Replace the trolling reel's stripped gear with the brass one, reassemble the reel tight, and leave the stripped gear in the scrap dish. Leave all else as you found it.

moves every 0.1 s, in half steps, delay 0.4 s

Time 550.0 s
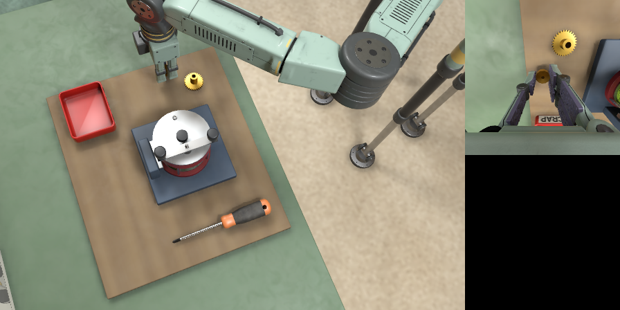C571 R478733377500600500534500406023e561672342

R501502497500500500510
hold
hold
hold
R499490503
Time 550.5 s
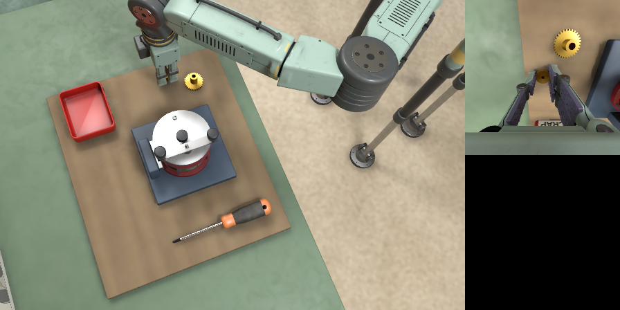C571 R478736377500600500535500406023e561674342

R500474500
R500446500501500502500e507470502
R500418500499500504500e508452506
R502396499497500509500e518446503
R503392501495500516500e527444500
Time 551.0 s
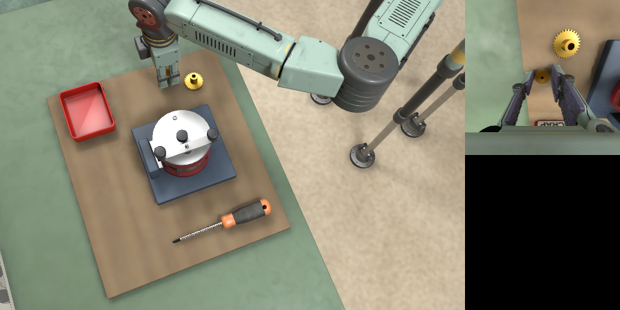C571 R478736377500600500535500406033e561673342

R505394494494500521500e540446494
R510394484495500523500e546450492
R514412458497500516497e550466486
R519446427e543488482
R519478402503500495500e536502480
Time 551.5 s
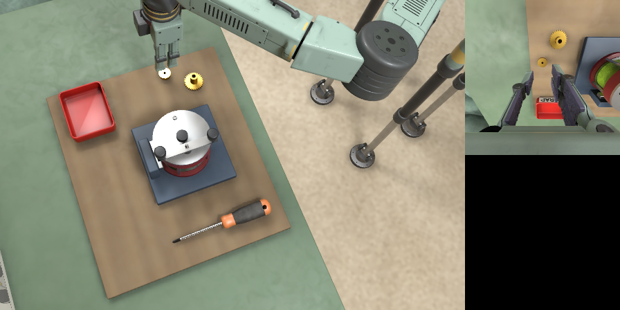C571 R478714377493600498535500406033e565662342

R521496393503500489500e524510484
R522504390504500486500e515512489
R524506390503500484500e510510493
R523508392503500484500e503510495
R522506397502500487500e497510497
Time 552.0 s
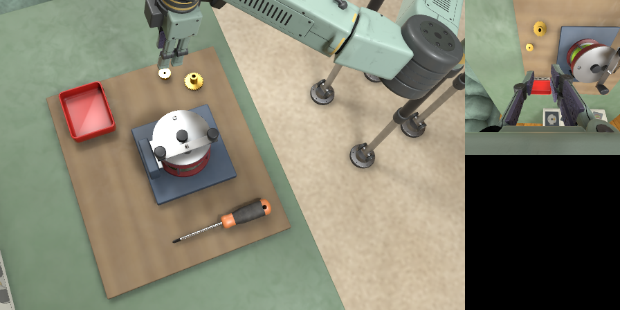C571 R481696366482598495534502406030e577655339

R520506410501500489500e494508500
R514504433500500492500e492504502
R508502464500500494500
R502500487
hold
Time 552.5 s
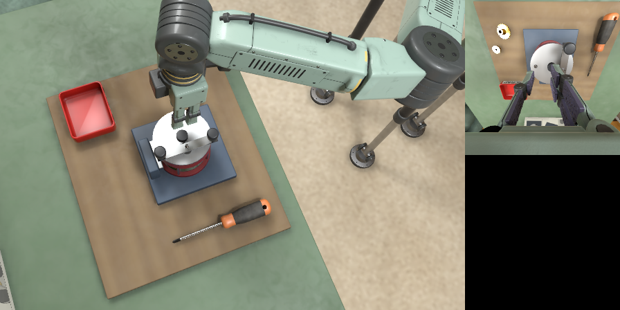C571 R488697334495600500534501406030e579658336

hold
hold
R500514500498500501497
R500526500
R500540500
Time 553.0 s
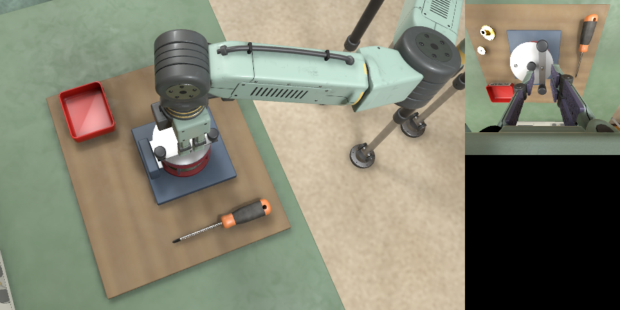C571 R490698325500600501534501406030e577659337

R500544500
R498540501
R500530500
R500516500e506500498
hold
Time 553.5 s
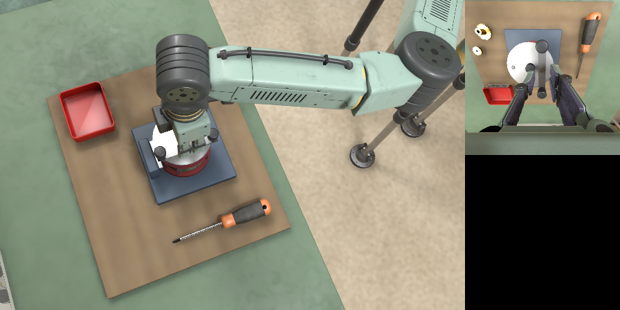C571 R490702325500600500534500406027e578661336

hold
R500500500500500500482
hold
hold
hold
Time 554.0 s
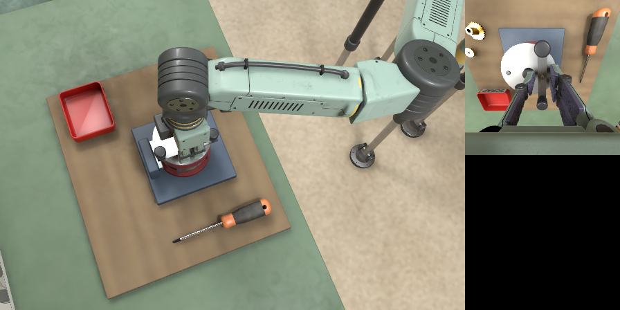C571 R490709325500600500534500406027e579664334

hold
hold
hold
hold
hold
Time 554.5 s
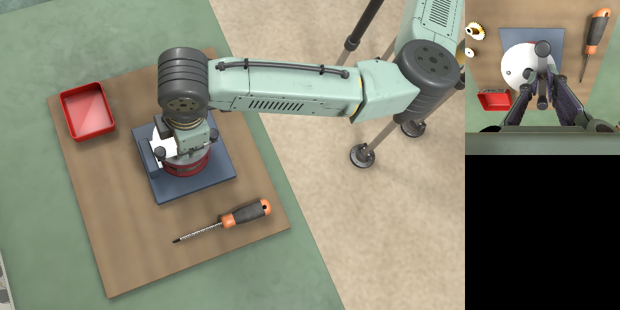C571 R490709325500600500534500406016e579664334

hold
R500486500
R499472498
R501462491
R507462477
R514474443
R519494414
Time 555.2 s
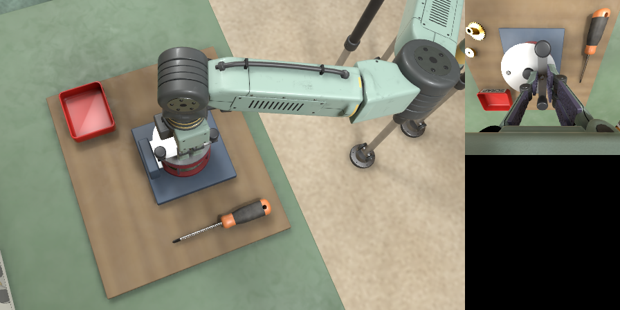C571 R490708325500600500534500406016e579663335

R522526409e505512494
R517554421
R509580455
R503600482
R501610497e517550482
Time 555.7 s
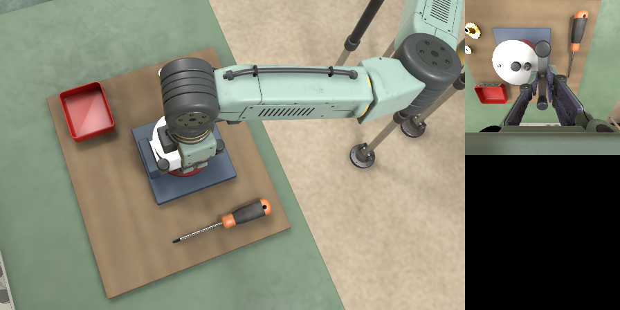C571 R493701314500600500534500406016e578662335

R500606500e510544486
R501580502
R501558502
R500536500
R500524500
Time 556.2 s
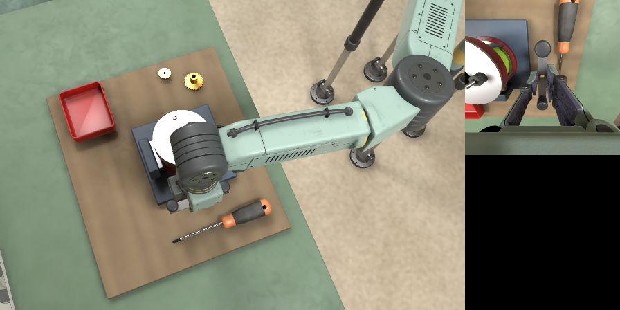C571 R496719303500600500534500406016e581672332

R500512500
hold
hold
R500500500502500499511
hold
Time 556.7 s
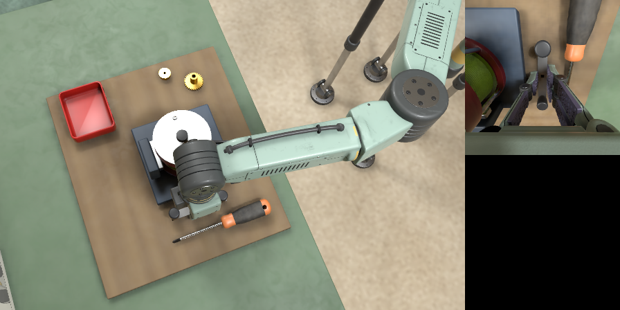C571 R496737303500600500534500406016e582679330

hold
hold
R500500500
R500488500
R500470500
